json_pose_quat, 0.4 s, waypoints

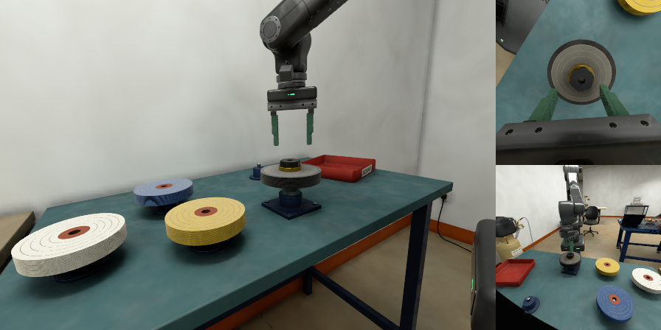R 513 14 176, 0 0 -100, 85 53 -1, 68. Camera 201 490 243, 69 -69 -22, -72 -69 -5
{"arm": {"position": [0.513, 0.014, 0.176], "rotation": [0.001, -0.485, -0.875, 0.003], "gripper": 0.068}}

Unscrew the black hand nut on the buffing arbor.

{"arm": {"position": [0.516, 0.021, 0.168], "rotation": [0.001, -0.489, -0.872, 0.000]}}
